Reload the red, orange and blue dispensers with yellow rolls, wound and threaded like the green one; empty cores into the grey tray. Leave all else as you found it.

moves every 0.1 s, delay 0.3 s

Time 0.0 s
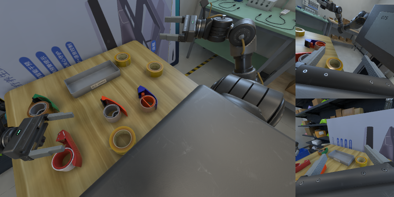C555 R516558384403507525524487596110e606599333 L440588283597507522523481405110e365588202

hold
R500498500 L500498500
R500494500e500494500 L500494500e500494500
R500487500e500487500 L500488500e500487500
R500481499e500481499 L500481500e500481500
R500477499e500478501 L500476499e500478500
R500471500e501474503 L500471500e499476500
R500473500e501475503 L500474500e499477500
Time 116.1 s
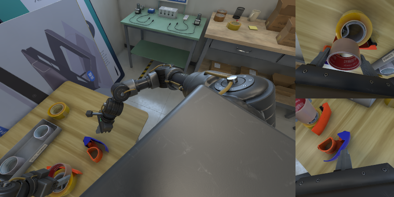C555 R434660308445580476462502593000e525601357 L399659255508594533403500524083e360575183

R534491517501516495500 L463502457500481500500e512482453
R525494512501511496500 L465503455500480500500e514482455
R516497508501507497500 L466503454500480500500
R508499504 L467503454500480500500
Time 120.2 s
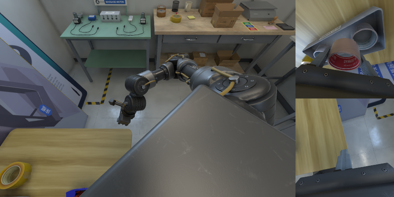C555 R460653320450587501503500600000e538593363 L346663184474594522433499425083e383552124

hold
R501499499500500500500
hold
hold
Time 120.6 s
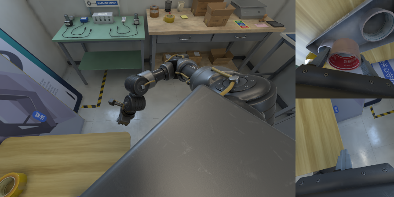C555 R460653320450586501502500600000e539593364 L346663183474594523433499425083e380552128

hold
hold
hold
L500503500500499500500
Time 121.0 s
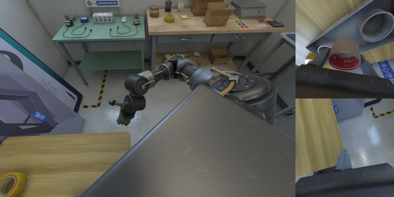C555 R460653320450586501502500600000e539593364 L346663183474594523433500425083e381552127

L499507499
L498513499500498500500
L498518498500498500500
L499524499500498500500
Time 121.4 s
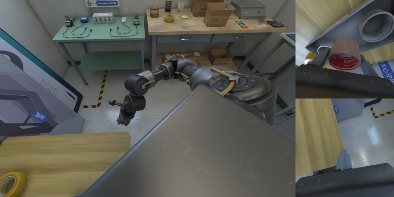C555 R460653320450586501502500600000e538593364 L345664184474594523434500425083e380552128

L500527499500498500500
L500526499
L500522499
L500517500
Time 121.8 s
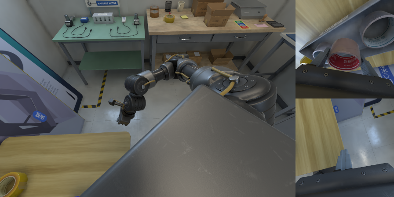C555 R460653320450586501502500600000e539593364 L345672183473594522436500423083e378556131

L500512500
L500507500
L501503500
L500501500
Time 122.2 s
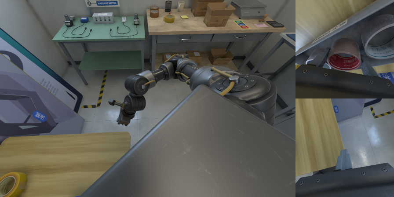C555 R460653320450586501502500600000e539593364 L345680183473594522437500423083e376562135

hold
L500500500
hold
hold
L500500500500500499510
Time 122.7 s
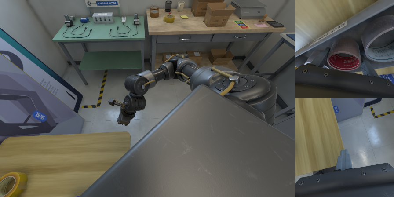C555 R460653320450586501502500600000e539593364 L345682183473594522437500423083e375563136

L500500500500500499509
L500499500500500500500
hold
hold
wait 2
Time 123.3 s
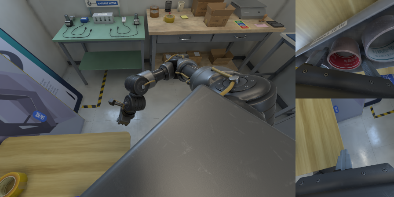C555 R460653320450586501502500600000e539593364 L345682183474594522437500423092e375563136

hold
L500495500
L500489500
L500479500
L500470501
L499465506
L497466513499500499497
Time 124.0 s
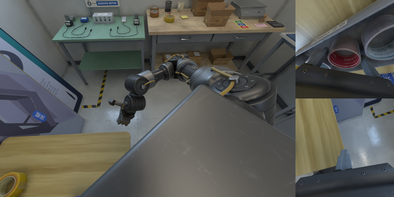C555 R460653320450587501502500600000e539593364 L345680183474594522437500423092e376562135

L493473525498500497500
L489481535497500496500
L487489545496500496500
L485493551495500496497
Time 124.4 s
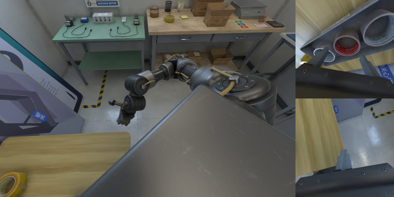C555 R460653320450586501502500600000e538593364 L344667185474594521437500423092e378555131

L485495554495500495500e472518552
L485495554495500495497
L485495554495500496500
L486495552495500496497
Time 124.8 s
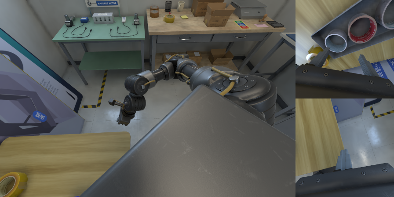C555 R460653320450587501502500600000e539593364 L339661202479596517437500423086e371560141

L486495553495501495500
L485495553495500495497
L487495549496500496500
L489495541496500497497
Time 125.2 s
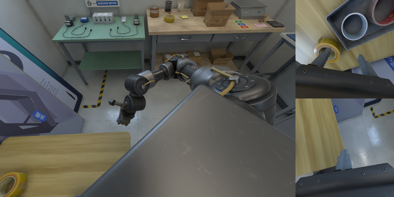C555 R460653320450586501502500600000e538593364 L333660223485598511436499423080e362566163

L492497528497500498500
L495498519498500499497
L497499508
L499499503500500500497
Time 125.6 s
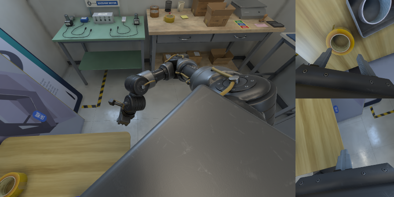C555 R460653320450587501502500600000e539593364 L328658242492600505436498423074e358568188

hold
L500500500500500500497
hold
L500500500500500500497
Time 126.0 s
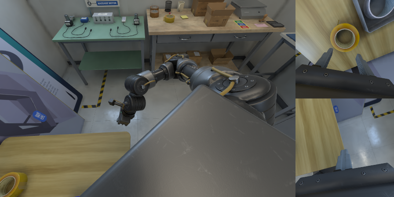C555 R460653320450586501502500600000e539593364 L326657247493600503436498423068e358568196

hold
L500500500500500500497
L500500499500500500494
L500503498500500500494
